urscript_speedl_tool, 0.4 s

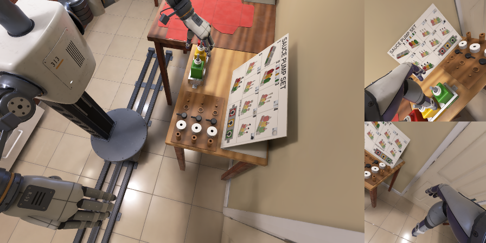R -229 432 14, 0 100 0, 97 0 -23, 96, tips 15 -12 123, 21 106 124, 4 106 125, -13 107 122, -28 104 102. L 49 579 576, 4 100 -3, -88 4 47, 76, tips 15 3 126, 19 -98 127, 4 -77 122, -10 -40 66, -21 -39 59. Base. Camera 1626, -3 92 40, 100 3 0

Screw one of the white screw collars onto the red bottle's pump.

speedl(in_tool([0.000, 0.000, 0.000, 0.00, 0.00, 0.00]), a=5) # right
rq_move(0) # right
set_thumb([0.000, 0.000, 0.000]) # right
set_index([0.000, 0.000, 0.000]) # right
set_middle([0.000, 0.000, 0.000]) # right
set_ring([0.000, 0.000, 0.000]) # right
set_little([0.000, 0.000, 0.000]) # right
speedl(in_tool([0.000, 0.000, 0.000, 0.00, 0.00, 0.00]), a=5) # left
rq_move(0) # left
set_thumb([0.000, 0.000, 0.000]) # left
set_index([0.009, -0.005, -0.002]) # left
set_middle([0.006, -0.022, 0.001]) # left
set_ring([0.000, 0.000, 0.000]) # left
set_little([0.001, 0.000, 0.002]) # left
set_base([0.000, 0.000, 0.000])
